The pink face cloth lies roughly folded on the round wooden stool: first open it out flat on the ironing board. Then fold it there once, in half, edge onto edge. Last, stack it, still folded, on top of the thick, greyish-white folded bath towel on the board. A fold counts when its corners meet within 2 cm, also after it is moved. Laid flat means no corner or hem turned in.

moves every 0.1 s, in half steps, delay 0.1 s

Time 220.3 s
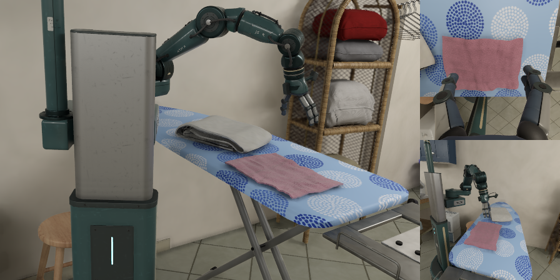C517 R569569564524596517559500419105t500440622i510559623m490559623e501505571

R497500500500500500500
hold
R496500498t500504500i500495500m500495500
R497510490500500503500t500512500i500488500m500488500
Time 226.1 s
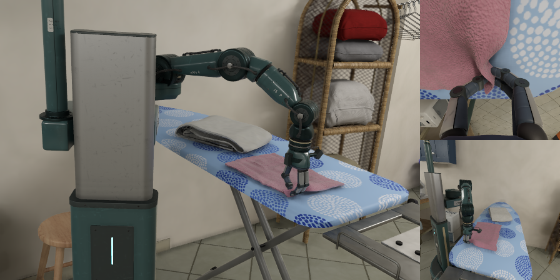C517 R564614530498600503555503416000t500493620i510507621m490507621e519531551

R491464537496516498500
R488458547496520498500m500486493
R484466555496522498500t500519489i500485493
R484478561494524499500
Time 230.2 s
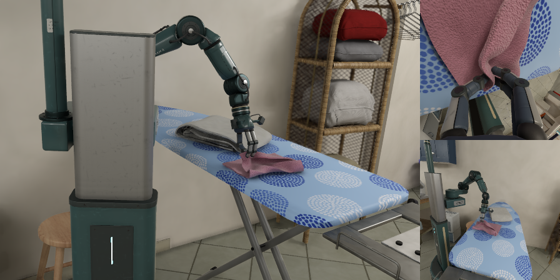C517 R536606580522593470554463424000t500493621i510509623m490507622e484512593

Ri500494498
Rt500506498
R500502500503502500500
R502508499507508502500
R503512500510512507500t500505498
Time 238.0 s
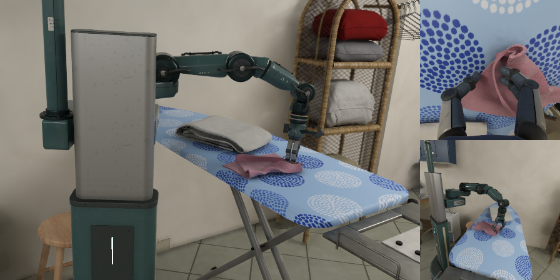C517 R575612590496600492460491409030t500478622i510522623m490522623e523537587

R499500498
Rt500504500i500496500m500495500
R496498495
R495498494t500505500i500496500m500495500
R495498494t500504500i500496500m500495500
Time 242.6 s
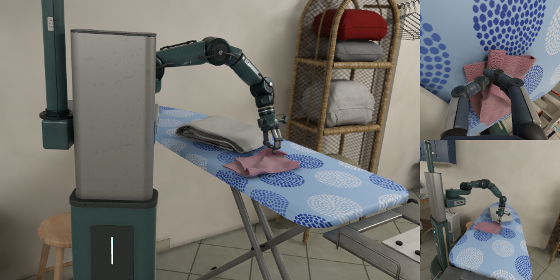C517 R562611609524591465551458425000t500494619i510499618m490510623e503528610

Rt500486502i500516503m500510500
Rt500496501m500503500
Rt500501500m500499500
R497498500505500504500
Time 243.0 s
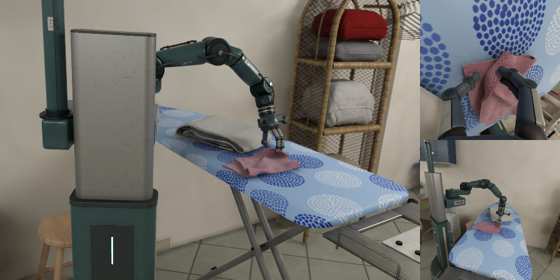C517 R562611609524591465551458425029t500477623i510520623m490522623e503528610

R496500501512500509500
R494502502517500512500
R495502504520500513500
R495500504520500513500
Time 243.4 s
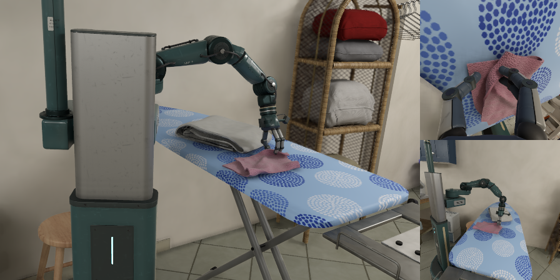C517 R561612610516596476554471421028t500478623i510520623m490521623e506527607

R492500506521500514500
R490500507523500513500
R492500506523500513500
R492490506521500514500
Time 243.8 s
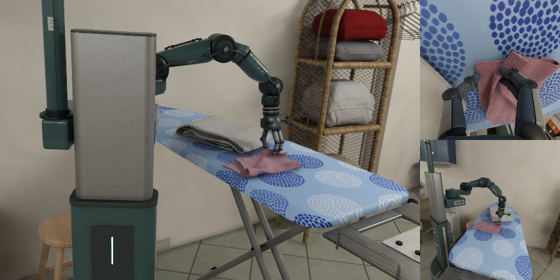C517 R560612612508599489556487418028t500478623i510521623m490521623e508525604

R494480505517500512500
R494466502512500509500
R496452501
R503448490503500498500
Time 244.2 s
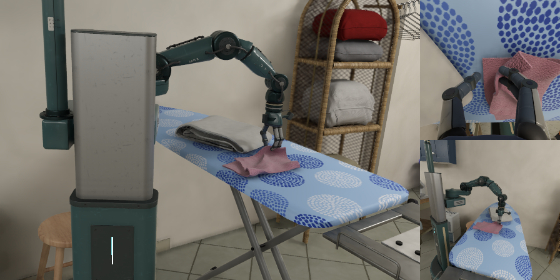C517 R559607613500600500556500417028t500478623i510520623m490521623e510522600

R510450477504498495500
R521448461505498491500
R530448447509496488500
R528456448509496488500
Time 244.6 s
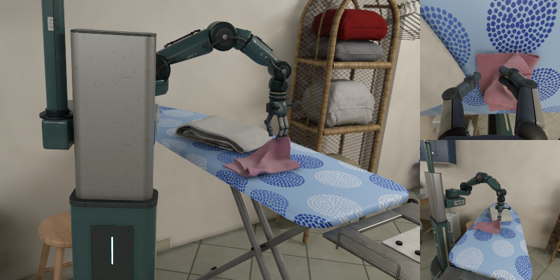C517 R563594606507600505558500418028t500478623i510521623m490521623e508513594

R521468461507498490500
R510482480
R502492493
hold
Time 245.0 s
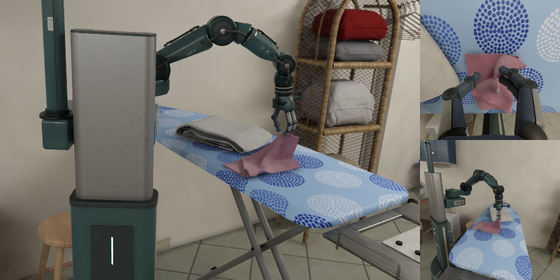C517 R566590601511599508559500419028t500478623i510521623m490521623e507511590

hold
hold
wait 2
R496500501500490500500
R493502500498480501500
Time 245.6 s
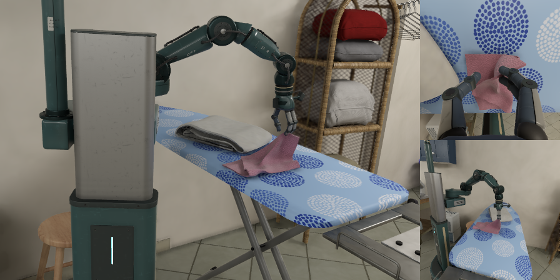C517 R566590601511599508559500420028t500478623i510521623m490521623e507511590

R490502503495472504500
R488502504492464503500
R488504504494458502500
R485504507494456505500
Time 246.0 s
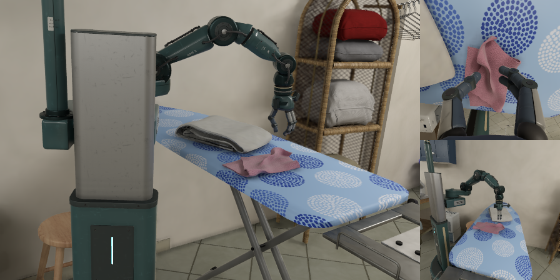C517 R564591602507600506580498440028t500478623i510521623m490521623e508511591

R485504507494458505500
R486504505494458505500
R485506504492458503500
R486506505494458502500
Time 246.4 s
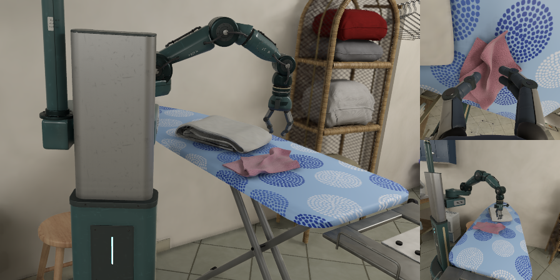C517 R561592603502600502595499468028t500478623i510521623m490521623e508512593

R485508507494458502500
R485512504493458500500
R485516504492456499500
R484516505492456499500
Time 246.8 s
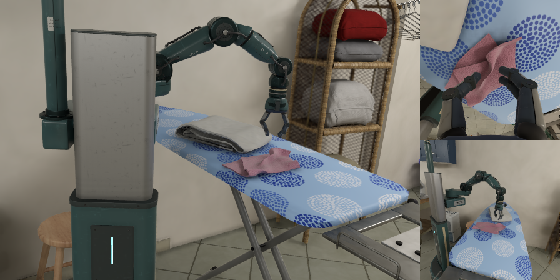C517 R559595604501600497600499501028t500478623i510521623m490521623e507512595

R485518507492458499500
R486518505493458498500
R485518504493458498500
R484518505493458498500
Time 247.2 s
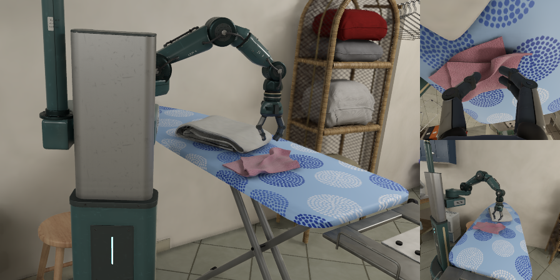C517 R556599606504600493595499530028t500478623i510521623m490521623e506512597

R484520505493458498500
R485522504493460498500
R485524504493464498500
R487526503495468496500
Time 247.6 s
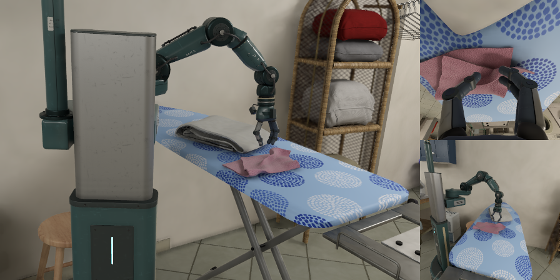C517 R553604607509599489579500561028t500478623i510521623m490521623e504513600

R488526501495472496500
R488526501496474495500
R490522500496476495500
R491518502498480497500
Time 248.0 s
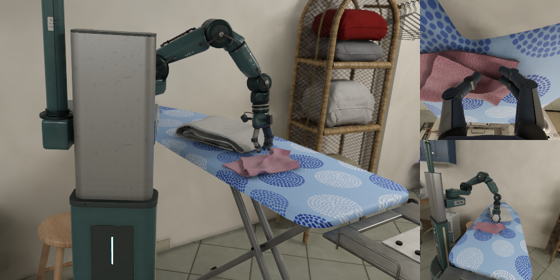C517 R551610608514598488565500576028t500478623i510521623m490521623e504514602

R494510502499490498500
hold
hold
R498480497502508503500t500497500i500504500m500504500
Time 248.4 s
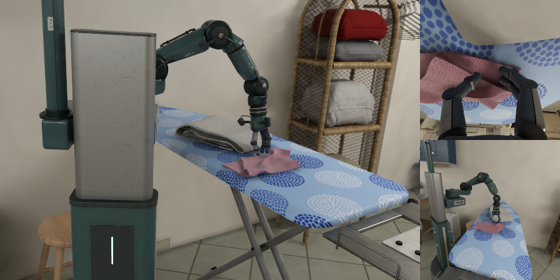C517 R550612608516598488562500579028t500478623i510521623m490521623e503515603

R498464494506518505500t500491500i500510500m500509500
R492460486509532505500m500509500
R480466475510546507500
R469482460512556506500
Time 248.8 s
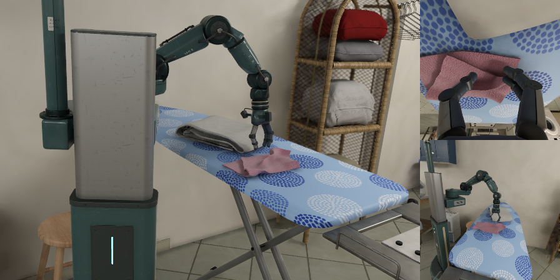C517 R549605606510599490575499566043t500471623i510529623m490528623e503511600

R462498451512562503500
R460504448514564502500
R462506451511560501500
R469512460508548501500
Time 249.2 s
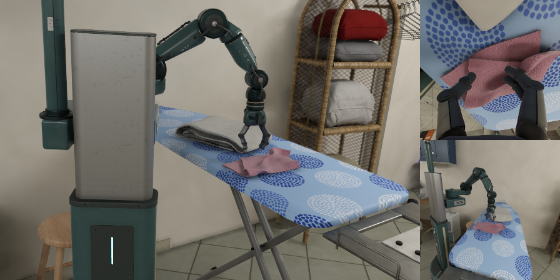C517 R540605595504600498598496519046t500469622i510530623m490530623e500505592

R477518470506536501500e497506482
R485526481504522502500
R491532492503510500500
R496532495
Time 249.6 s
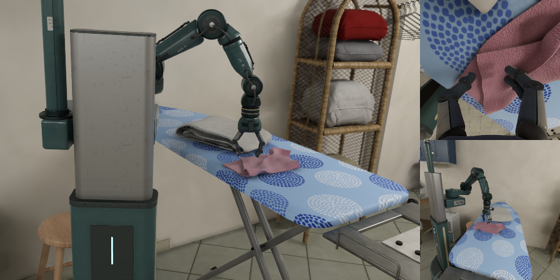C517 R537611591503600501600497500046t500469622i510530623m490530623e500508589

R499528498
R499516498500500500500
R497504500
hold
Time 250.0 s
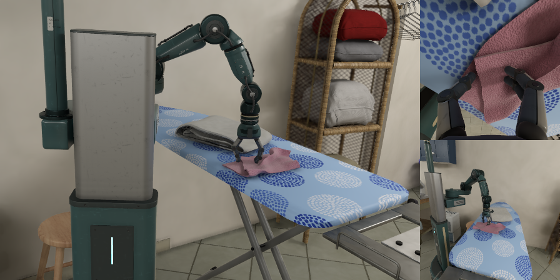C517 R537614590504600501600496500046t500469622i510530623m490530623e502510589

hold
R500504500t500504500i500496500m500496500
Rt500505500i500495500m500495500
R500504500t500505500i500495500m500495500
R500504500t500506500i500495500m500495500
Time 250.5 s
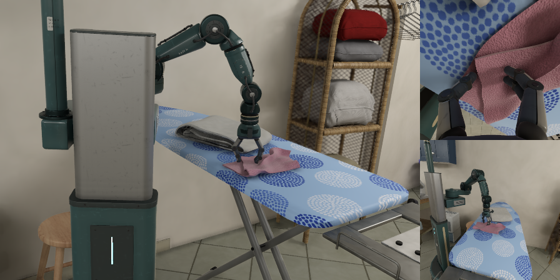C517 R537614590504600501600496500041t500472623i510528623m490528623e502510589

Rt500506500i500495500m500495500
R499504498t500506500i500495500m500495500
R500504500t500506499m500495500
Rt500506499i500495500m500495500
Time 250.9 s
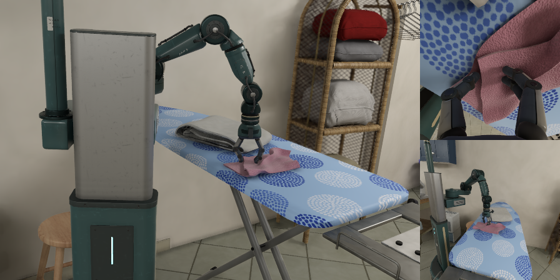C517 R538614590504600501600496500034t500477623i510526623m490525623e503510589

R500504500t500507499i500495500m500495500
Rt500501500m500495500
R500504500i500500499m500495500
R500504500i500501500m500495500
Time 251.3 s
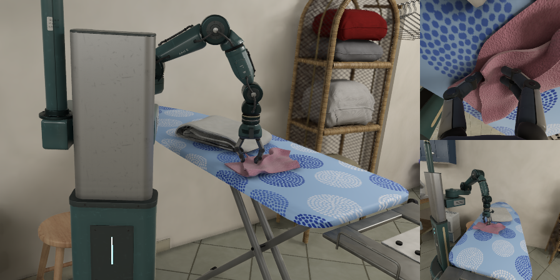C517 R538614590504600501600496500028t500480622i510523623m490522623e503511589

Rm500495500
R499502498m500495500
Rm500495500
R497504500m500494500
R497504500
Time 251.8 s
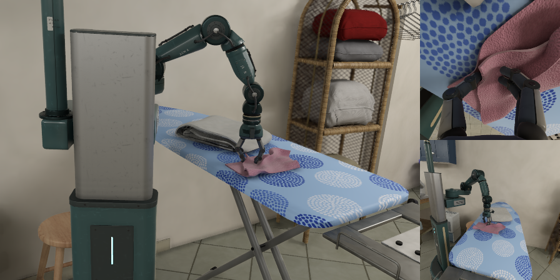C517 R539614590504600501600496500027t500479623i510522622m490519624e503511588

R496502498t500507498i500497500m500495499
R489494496500492497500t500519493i500487497m500485495
R481486492501484492500t500529485i500478493m500477490
R476482488501476489500t500528483i500477490m500475488
R473482485502468486500t500519488i500482492m500482491
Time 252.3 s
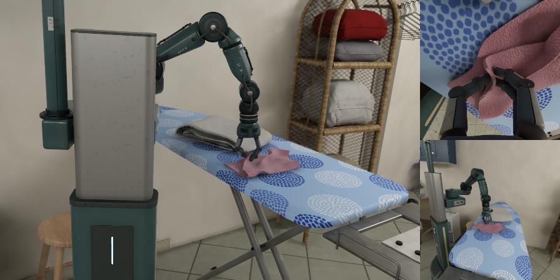C517 R536612589510600502599490511000t500497616i510508619m490508620e499507587

R475490481505464486500t500517490i500486494
R478498481505464486500m500481491
R478502481503462488500t500517490i500487494m500480491
R479502483504464489500t500518488i500486493
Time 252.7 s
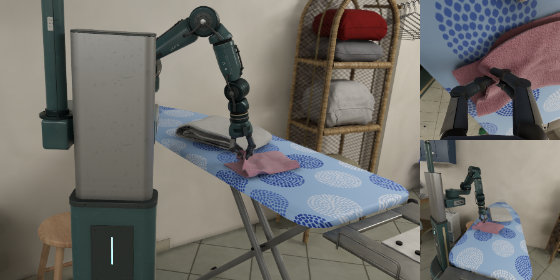C517 R531611585518598509591480537000t500497617i510507619m490508621e492506583

R482502486503470490500t500518488m500479490
R486500488502476493500t500519488i500485493
Rm500479489
R499500498499496498500t500519487i500485492
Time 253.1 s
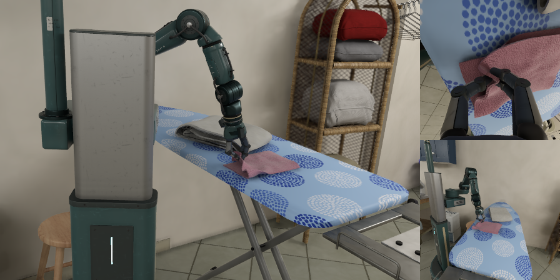C517 R528611583521597514582474550000t500498617i510506620m490508621e487508581

Rm500478489
R500500500500500500500t500518488i500486493m500479489
R499500498t500517489m500480490
R491500495503498498500i500487493
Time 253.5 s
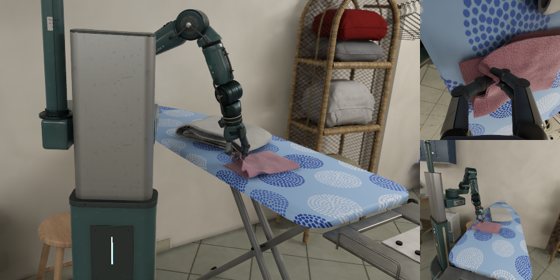C517 R529611583522597514582474551000t500497618i510506620m490508622e486508581

R485500491504496495500t500517490i500487494
R481500489504496495500t500516490i500488494m500481491
R483502491504496495500
R488502494t500515491i500488494m500482491
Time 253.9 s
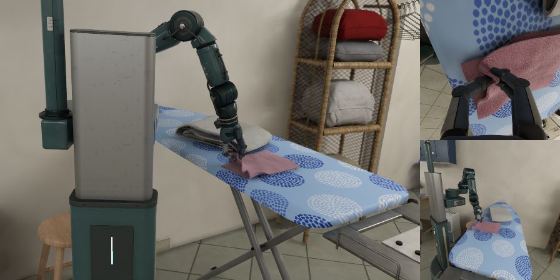C517 R525611581525595517579470553000t500498618i510506621m490508622e481509578

R496500498i500489495m500483492
Rt500514492i500490495
Rt500513492m500484492
Rt500512493i500491496m500484493
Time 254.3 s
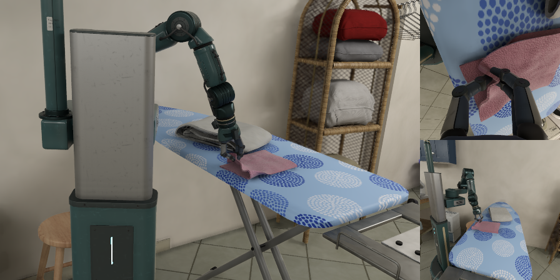C517 R525611581525595517579469553000t500498618i510507621m490508622e480509578

Rt500511494m500485493
R500500500i500492496
Rt500510495m500486494
Ri500493497
Rt500509495m500487494
Rt500509496i500494497m500487495
Rt500508496m500488495
Rt500505498i500497498m500491496
Rt500491502i500508501m500504499
Rt500475503i500520502m500519500
Rt500471503i500523502m500523500
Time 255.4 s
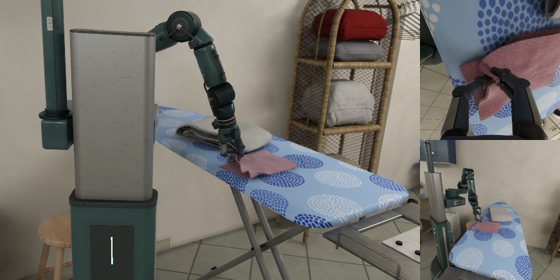C517 R525611581525595517579469553002t500494620i510511622m490510623e480509578

Rt500478502i500518501m500520501
Rt500489500m500511500
Rm500504500
hold
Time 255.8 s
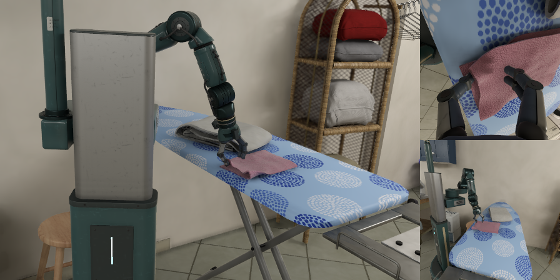C517 R525611581525595517579469553048t500468622i510531623m490531623e480509578

hold
R498500497
R492500493498500504500
R488502494495500506500
R487502493491500512500
